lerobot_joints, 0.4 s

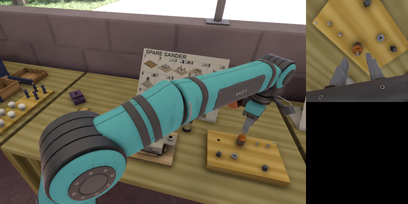R joints 35 19 74 0 86 -104, 712 -450 974, 0 0 -100, -94 35 0, 38. Camera 138 -315 1434, 73 32 -60, 41 -91 1
{"j1.pos": 34.6, "j2.pos": 19.0, "j3.pos": 74.2, "j4.pos": 0.0, "j5.pos": 86.3, "j6.pos": -104.4, "grip.pos": 35}

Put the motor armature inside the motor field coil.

{"j1.pos": 34.5, "j2.pos": 18.7, "j3.pos": 76.6, "j4.pos": 0.0, "j5.pos": 84.3, "j6.pos": -104.2, "grip.pos": 35}
